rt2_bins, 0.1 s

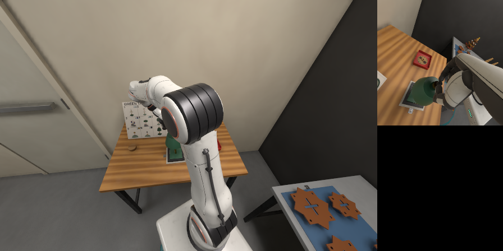R 522 -65 263, -1 1 -100, -53 -85 -1, 6, tips 24 45 155, 26 82 158, 9 63 94, -14 59 84, -30 58 76. Camera 14 116 797, 64 -36 -68, -49 -87 0

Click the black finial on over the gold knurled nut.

0 128 128 128 128 128 128 235 128 126 128 128 132 128 128 128 128 128 127 129 128 128 128
